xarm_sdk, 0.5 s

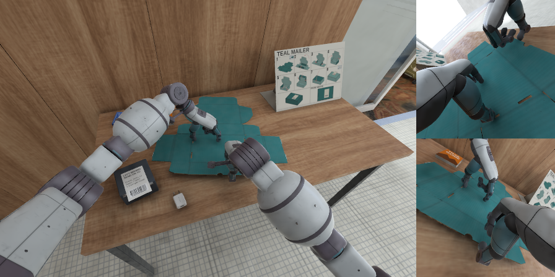R 609 -67 830, 2 0 -100, 100 3 2, 11, tips 24 16 137, 29 40 104, 8 55 92. L 761 37 820, 3 -2 -100, 3 100 -2, 59, tips 19 -5 153, 19 -114 154, 8 -55 91. Base. Head 2 48. Camera 186 3 1450, 68 3 -74, 4 -100 0
right.set_servo_cartesian([608.5, -66.9, 830.2, 179.0, 0.0, 91.5])
right.set_gripper_position(77)
right.move_thumb(24.3, 16.1, 137.5)
right.move_index(28.6, 39.9, 103.6)
right.move_middle(8.4, 54.6, 92.5)
left.set_servo_cartesian([761.4, 37.3, 820.2, -179.1, 1.5, 178.2])
left.set_gripper_position(419)
left.move_thumb(18.9, -5.4, 152.8)
left.move_index(18.9, -114.4, 153.6)
left.move_middle(8.4, -54.6, 90.7)
base.move(0.0, 0.0, 0.0)
head.move(2.3, 47.6)

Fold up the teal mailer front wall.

right.set_servo_cartesian([623.1, -67.2, 840.8, 175.4, -0.1, 91.0])
right.set_gripper_position(0)
right.move_thumb(24.1, 23.4, 133.9)
right.move_index(28.7, 39.9, 103.7)
right.move_middle(8.4, 54.6, 92.4)
left.set_servo_cartesian([757.5, 38.9, 799.3, -182.1, 0.3, 177.2])
left.set_gripper_position(392)
left.move_thumb(21.4, -7.0, 153.3)
left.move_index(21.2, -108.9, 154.8)
left.move_middle(8.4, -54.6, 90.0)
base.move(0.1, 0.0, 0.0)
